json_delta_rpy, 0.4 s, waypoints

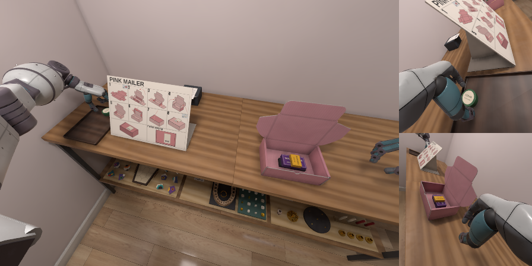R 599 -544 150, 6 19 -98, 70 69 18, 28, tips 21 34 153, 30 82 155, 6 82 155. L 715 733 53, 1 -1 -100, -54 84 -1, 45, tips 21 -13 153, 21 -102 154, 9 -54 93. Base. Head 14 49. Camera 164 20 638, 64 16 -75, 25 -97 0

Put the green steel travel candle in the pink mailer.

{"right": {"position": {"x": 0.2, "y": -0.2, "z": -0.2}, "grip": 0.24, "thumb": {"thumb_x": 0.2, "thumb_y": -0.6, "thumb_z": -0.2}, "index": {"index_x": 0.0, "index_y": 0.1, "index_z": 0.0}, "middle": {"middle_x": 0.0, "middle_y": 0.6, "middle_z": 0.4}}, "left": {"position": {"x": 0.3, "y": 0.2, "z": -26.1}, "rotation": {"roll": 0.5, "pitch": 0.1, "yaw": -0.3}, "grip": 0.36, "thumb": {"thumb_x": 0.0, "thumb_y": -2.6, "thumb_z": 0.0}, "index": {"index_x": 0.0, "index_y": 1.8, "index_z": 0.0}, "middle": {"middle_x": -1.0, "middle_y": 0.0, "middle_z": 0.0}}, "base": {"forward": -0.1, "left": -0.1, "turn_left": 0.0}}
